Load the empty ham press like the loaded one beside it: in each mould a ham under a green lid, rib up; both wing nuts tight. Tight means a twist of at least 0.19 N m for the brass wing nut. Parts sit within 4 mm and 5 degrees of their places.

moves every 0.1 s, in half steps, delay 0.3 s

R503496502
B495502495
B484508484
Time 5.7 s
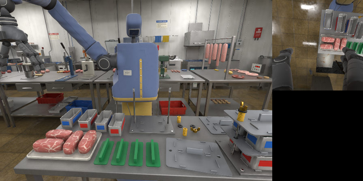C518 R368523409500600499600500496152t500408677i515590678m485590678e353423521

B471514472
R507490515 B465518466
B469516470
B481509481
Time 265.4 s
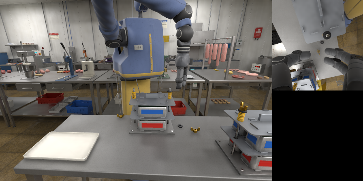C518 R562557424500600501532499595038t500469658i515529660m485529660e465423415

R520516497500462500500
R520516500498462499500
R519516501498462499500
R519516501500462500500
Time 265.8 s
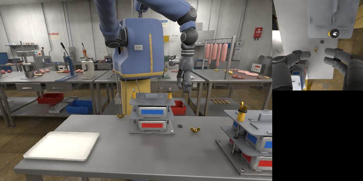C518 R566560422499600502504498600038t500469658i515529660m485529660e470423415

R519516501500462500500e528502503
R519516504500462500500e528500503
R519516504500462500500e526502502
R516518505500462500500e524506501
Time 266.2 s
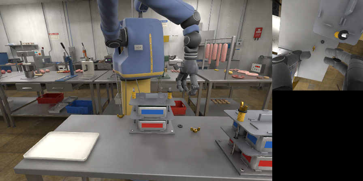C518 R570564422499600502476498597038t500469658i515529660m485529660e476424416

R516516505500462500500e523506502
R515516506501462498500e523504502
R515516506500462500500e525504503
R517516507500462500500e528504503
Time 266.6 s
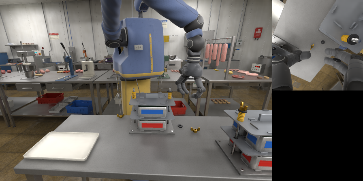C518 R573568422499600502449498586038t500469658i515529660m485529660e482424417

R517516507500462500500
R515516506500462500500
R514518508500462500500
R514518508500462500500
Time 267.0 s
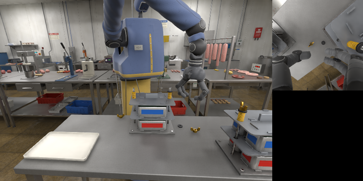C518 R576572423498600502427498569038t500469658i515529660m485529660e488424418

R514518508500462500500
R513518510500462500500e525502506
R511518508500462500500e524502508
R511518508498462499500e525504506
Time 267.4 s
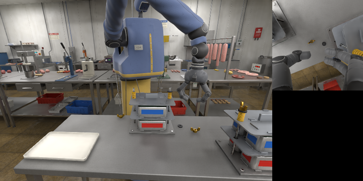C518 R579577424497600501411497545038t500469658i515529660m485529660e494425419

R510520507500462500500e524506505
R510520507500462500500e524506505
R508522509500462500500e513524492
R507520510500462500500e501538481
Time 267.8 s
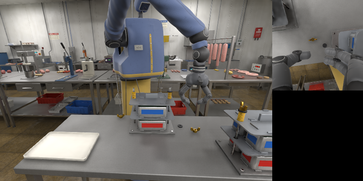C518 R581581425497600500402497519038t500469658i515529660m485529660e499425421

R503522510500462500500e507532488
R501524508500462500500e516514499
R502522511500462500500e516508502
R502522511500462500500e502530487
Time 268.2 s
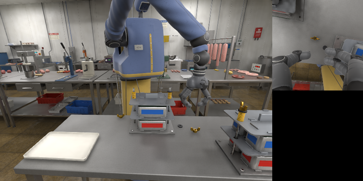C518 R583585426497600500400497494038t500469658i515529660m485529660e501428420

R497524510500462500500e494538481
R494524508500462500500
R492522507500464500500
R490522510500462500500e495532486
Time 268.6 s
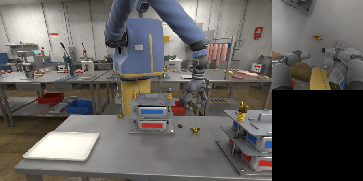C518 R583590428497600499406497466038t500469658i515529660m485529660e503432419

R490520510500464500500e487540480
R492512507500478500500e490524487
Re498508496
hold
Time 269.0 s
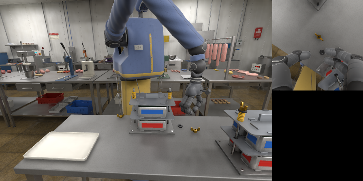C518 R581596429497600498419497441038t500469658i515529660m485529660e503436417

hold
R495508506500484500500
R487518508500468500500
R484522508500462500500e498516493
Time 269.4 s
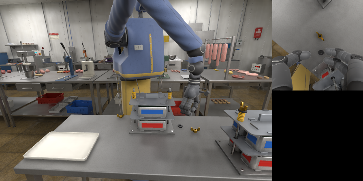C518 R580598430498600498425497433038t500469658i515529660m485529660e502439416

R481522509499462502500e481532481
R481524509499462502500e481532481
R481524509498462499500e488522489
R481524509500462500500e479534482
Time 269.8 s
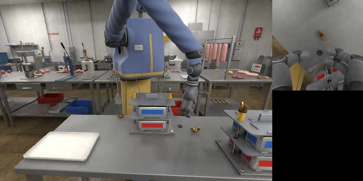C518 R577601431498600498442497419038t500469658i515529660m485529660e501442414

R482528511500462500500e478546479
R480530510500462500500e488534486
R481532509500464500500
R485534507500470500500
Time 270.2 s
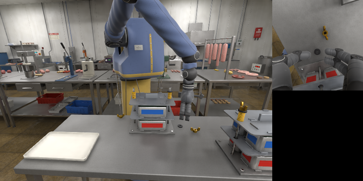C518 R573606432499600497464497407038t500469658i515529660m485529660e498446412

R490534507500480500500
R494522505
hold
hold
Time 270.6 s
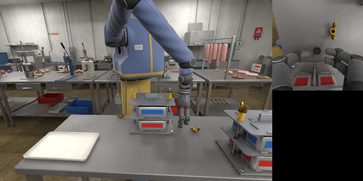C518 R569615434500600497491497400038t500469658i515529660m485529660e497452410

hold
R502500504499498502500
R503504502e495520494
R503506502498500499500e484532488
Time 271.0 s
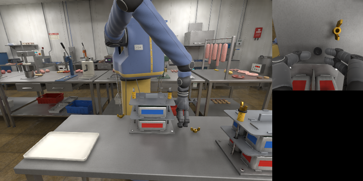C518 R569617434500600497492497400038t500469658i515529660m485529660e497453410

R500506503e478534486
R499506502e487528490
R500508503e496522495
R503508502e500516497
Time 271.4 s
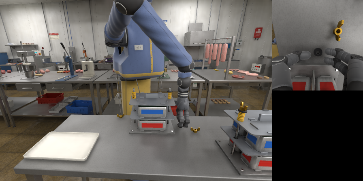C518 R569618434500600496493496400038t500469658i515529660m485529660e496456409

R502510504
R500510503
R500510503
R500508503
